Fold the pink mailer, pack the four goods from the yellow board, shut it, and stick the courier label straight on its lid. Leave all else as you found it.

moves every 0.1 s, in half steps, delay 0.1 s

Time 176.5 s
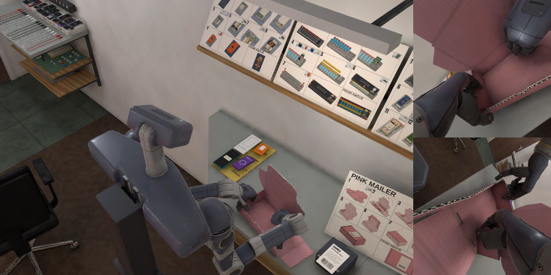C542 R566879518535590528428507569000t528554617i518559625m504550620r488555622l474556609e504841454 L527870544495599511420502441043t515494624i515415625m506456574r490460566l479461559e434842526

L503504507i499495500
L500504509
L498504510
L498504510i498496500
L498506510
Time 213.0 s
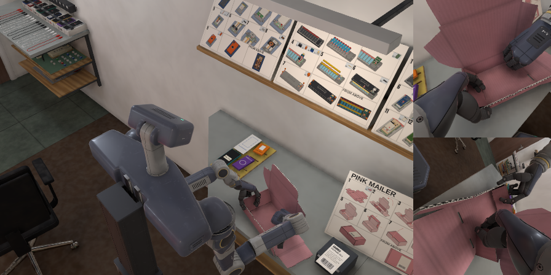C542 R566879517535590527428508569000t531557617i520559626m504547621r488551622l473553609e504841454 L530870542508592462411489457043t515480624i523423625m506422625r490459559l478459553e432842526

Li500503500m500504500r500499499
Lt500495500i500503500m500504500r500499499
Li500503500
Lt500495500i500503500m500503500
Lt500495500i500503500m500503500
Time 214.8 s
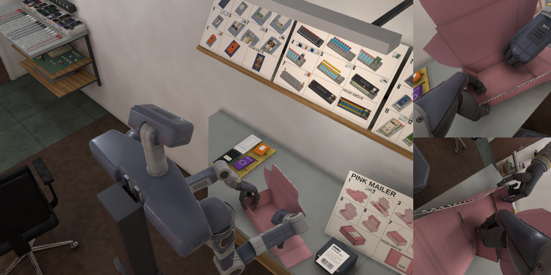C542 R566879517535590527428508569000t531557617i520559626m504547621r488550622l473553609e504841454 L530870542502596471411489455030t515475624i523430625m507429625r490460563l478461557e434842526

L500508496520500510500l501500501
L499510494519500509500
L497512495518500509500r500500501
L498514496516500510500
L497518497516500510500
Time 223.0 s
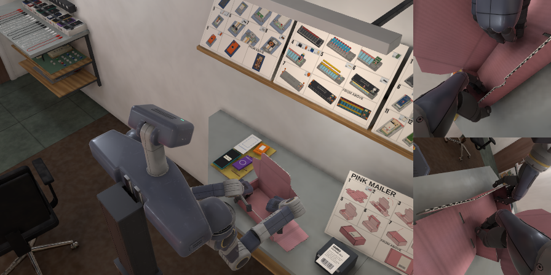C542 R561878538530590532418508556000t530556618i520559626m505548622r488550622l473553609e511837464 L520876559474594524423495436037t515479624i523428625m506426626r490460566l479461559e436842527

L490508507m499501500
Lm499501500
Lm499502500
Rt482520486m500498498
R498500501t488514492i500478490m500499499 L492508502493498499500
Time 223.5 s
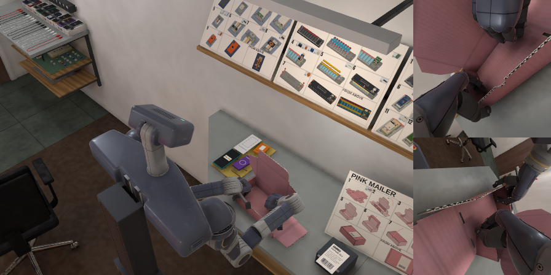C542 R561878539530590533417508555000t530556618i520559626m505548622r488550622l473553609e511837464 L520876560474594524424495436037t515479624i523428625m506426626r490460566l479461559e436842527

Rt497503499i500494499 L494504501481498491500
Rt500499500i500501500m500501500r500501500l500501500 L494500501466498485500m500502499
Rt500497501i500502500m500503501r500503500l500503500 L494498501461498478500r501500500
Rt499500500i500499499m500501500r500501500l500501500 L493500499460496476500m501500500
R498498501t499499500i500500499m500501500r500502500l500502500 L495500498461498478500
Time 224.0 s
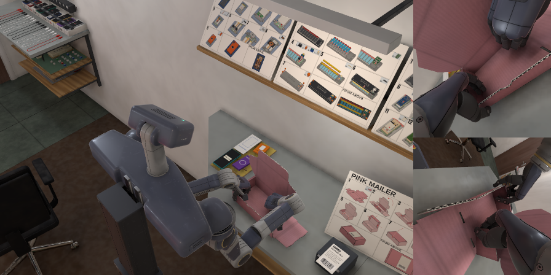C542 R561878539530590533417508555000t532554618i519562626m505550623r488552622l473554609e511837464 L520874559488599502423492437035t515479624i523428625m506429625r490460566l479461559e432842526

Rt497492501i500504499m500506500r500507500l500507500 L495504498465498481500
Rt491480505i501507499m500513502r500508499l500510500 L493512499477498489500
R497490497t486478505i502505499m500510502r500509500 L492522497
R488462488t488481504i501504500m499510502r500510500l499509500 L492528497
R481438482t493488502i501503500m499507501r500509501l499507500 L491532495
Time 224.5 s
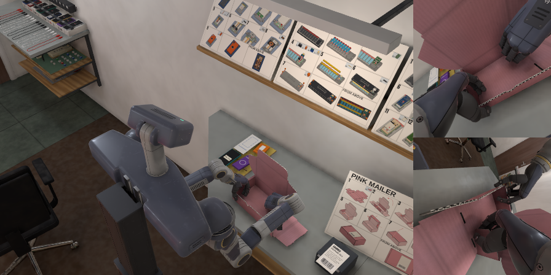C542 R560876539530589533417507555014t521535623i521567625m505562624r488561621l473564609e511837463 L521872558501599486422492438036t515479625i523428625m506428625r491461565l479461559e430843524

R480430481t497492502m499507501r500507500l499507500 Lr499499502
R481438482l500504500 Lr499498502
R490466492t499497500 L489532496
Rm500501500 Lr500498502
R501500502
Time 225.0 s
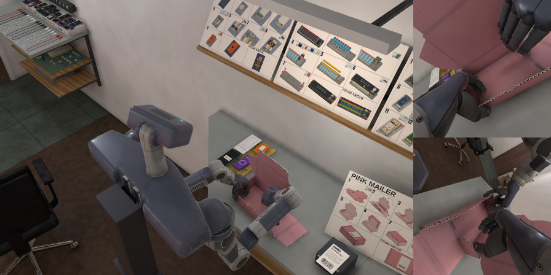C542 R556862534530589533417508555030t516524625i521570625m504569625r488570621l473572609e510838462 L521873558501599487422493438036t515479625i523428625m506428625r490460565l479461559e430843524

Lr500498503
Rt499500500
hold
Rt499494501i499507502m500495497r500498499 Lr500498503
Rt499483502i497520502m501482483r500484490l502491498
Rt500472500i495527500m502474463r501474474l505476487 Lr500498503
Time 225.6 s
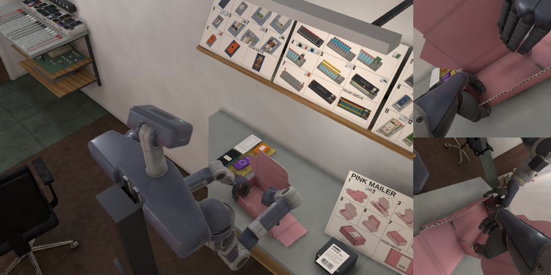C542 R556862534530589533417507555038t515518625i520579627m504562620r488565619l473570609e510838462 L521873558501599488422493437036t515479625i523428625m506428625r490460565l479461559e429843524

Rt500471498i495527497m502483460r502474455l507467466
Rt501480497m501493469r502488459l504477458
Rm500500486r500497473l501492467
Rm500499494r500500490l500500486
Rm500499497r500499497
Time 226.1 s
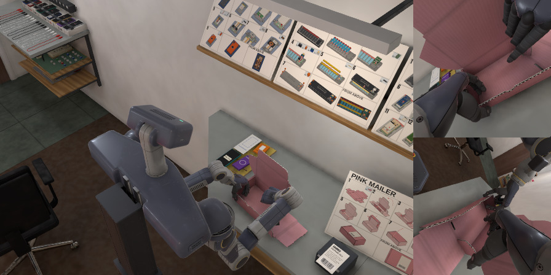C542 R556862534530589533417507555071t515488623i515605624m506544576r489540567l479538563e510838462 L521873558501599488422493437036t515479625i523428625m506428625r490460566l479461559e429843524

R500500500500506504500t500502501i500498501r501500499l501500498 Lr500498503
R493498490504524514500
R489494481510540522500t500505501i500496501l500501497
R487494477512544525500t500508502i500494502r500500499 Lr499498504
R487494477510544526500t500502500i499500500
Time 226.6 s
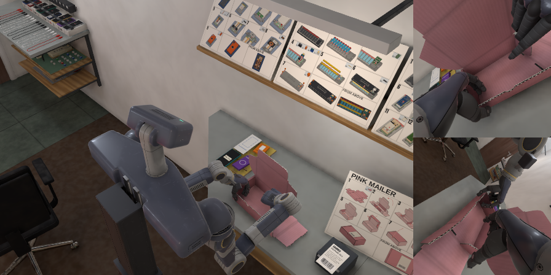C542 R554861531526591532430495572065t515491624i515600626m506543574r490540566l479539560e506839459 L521873558501599488422493437036t515479625i523428625m506428625r490460566l479461559e429843524

R487494477510546526500t500504501i500498500
R487494477512546525500t500516503i500484503m500500497r500500498l500500498
R487496477512544525500t500502500i500498500m500501500r499500500l500500501 Lr500498503
R487496477510544526500t500503499i500501499m500500501r500500501l500500501
R487494477510544526500i500502497
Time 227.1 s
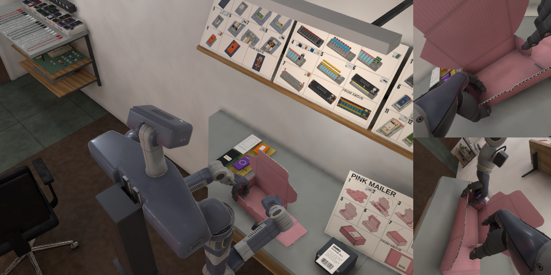C542 R550859523515593532475472593051t515501626i515591628m506544573r490540566l478539560e493843443 L521873558501599488422493437036t515479625i523428625m506428625r490460567l479461559e429843524

R489496476510546526500t500506501i500496501m500500499r500500499l501500499
R489502476512546525500t500495499i500508498m500500499r500500499l501500500
R489520481510540522500t500500499i500502498m500500501r499500500 Lr500498502
R498562492505524515500t500497499i500498498m500500501r500500501
R518584505502508508500t500502499i500494497
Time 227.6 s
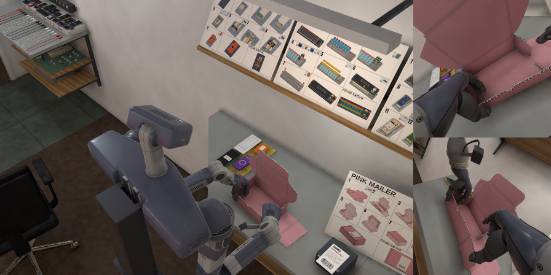C542 R547864517508593536517463591051t515501625i515592626m506543574r490540566l479539560e483841428 L521873558501599488422493437036t515479625i523428625m506428625r490459567l479461559e429843524

R541558523499492503500t500503498i500498499
R552522542496474500500i500498497
R539510561494452501500t500511499i500490498r500500499l500500499
R518510573493438499500t501524500i502476496m500500497r500500497l500500498
R491510575493436499500t501531498i503472495l500500497
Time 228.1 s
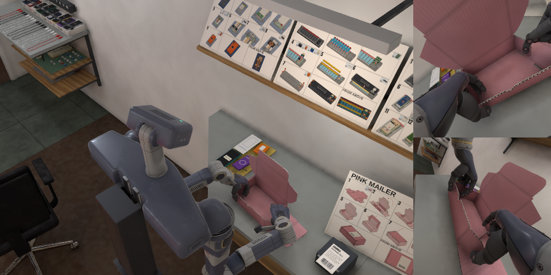C542 R556873529495594533487466593034t516512623i516578622m506543573r490540565l479539559e499842451 L521873558501599488422493437036t515479625i523428625m506428625r490460566l479461559e429843524

R467510566493440499500t499492500i500510500m500500501r500500501l500500501e560476578 Lr500499502
R450508554492448497500t499481497
R438508542494460496500t500474496l500500502
R430510524494478496500t499486495
R443510511t500498500i500500498
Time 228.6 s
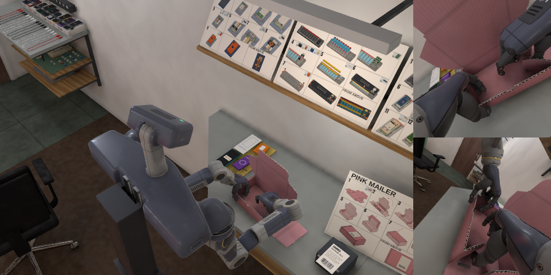C542 R541875541486596523449473581051t514500620i516587622m506543574r490540566l478539560e507838463 L521873558501599488422493437036t515479625i523428625m506428625r490460566l479461559e429843524

R502506499501502502500t501512500i500494500m500500499r500500499l500500499
R555502490503508503500t502522498i500486498m500500497r500500497l501500497
R569504481503518503500t503531493i502475495
R557498476503524503500t502526493i502477494m500500497r500500497l501501497 L492522497t500501500i500498500m500498500
R535472480503520503500t503525492i503477492m500500497r500500497l501500498 L490494493r500498502
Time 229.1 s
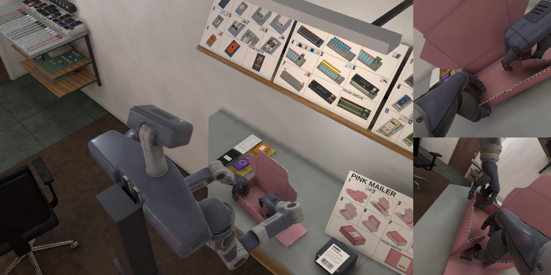C542 R551876537487595527459470586009t516529615i517563617m506543571r490540563l479539557e508838462 L521873558501599487422493437036t515479625i523428625m506428625r490460566l479461559e429843524

R518450483502512499500t501516493i502486491l500500498 L493464490489504505500
R517442479500510500500t500502496i501501494m501500500r500500501l501500500 L506436493495520498500t500501500
R524448467500510500500t500485497i498518496m500500502r500501503l500500502 L514436498502540495500r500501499
R547468445499508498500t499476497i497524497m500501504 L521462501506560495500
R564496428497506499500t498480498m500500504r500501503 L526488503508574494500t500498500m500501500r500501498
